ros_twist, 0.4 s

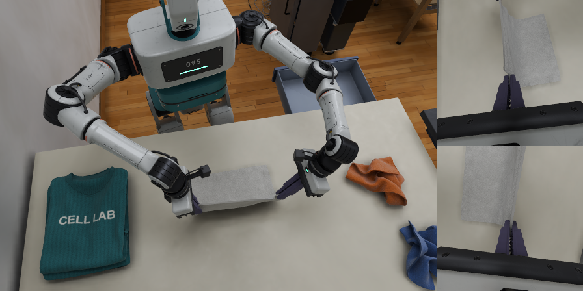R 559 -134 946, 14 19 -97, 98 -18 11, 3. L 607 126 953, 0 -48 -88, -98 18 -9, 3. Base. Camera 830 -144 1871, -44 14 -89, 34 94 -2

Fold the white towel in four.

right_twist: {linear: {x: 0.000, y: 0.000, z: 0.000}, angular: {x: 0.00, y: 0.00, z: 0.00}}
right_gripper: {position: 0.000}
left_twist: {linear: {x: 0.000, y: -0.001, z: 0.001}, angular: {x: 0.01, y: 0.00, z: 0.00}}
left_gripper: {position: 0.000}
cmd_vel: {linear: {x: 0.000, y: 0.000}, angular: {z: 0.000}}
